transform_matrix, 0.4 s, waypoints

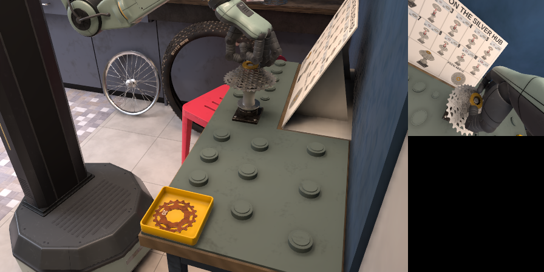R 679 123 142, 0 -1 -100, 100 7 0, 23, tips 22 27 129, 22 86 131, 8 52 90, -14 48 79. Camera 1033 -659 530, -44 69 -57, 85 52 -3
matrix: -0.074 0.997 0.000 0.679 0.997 0.074 -0.009 0.123 -0.009 -0.001 -1.000 0.142; gripper: 0.023; thumb: 0.022 0.027 0.129; index: 0.022 0.086 0.131; middle: 0.008 0.052 0.090; ring: -0.014 0.048 0.079

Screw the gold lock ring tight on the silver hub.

matrix: -0.608 0.794 -0.002 0.680 0.794 0.608 0.003 0.121 0.003 0.000 -1.000 0.142; gripper: 0.024; ring: -0.014 0.048 0.080
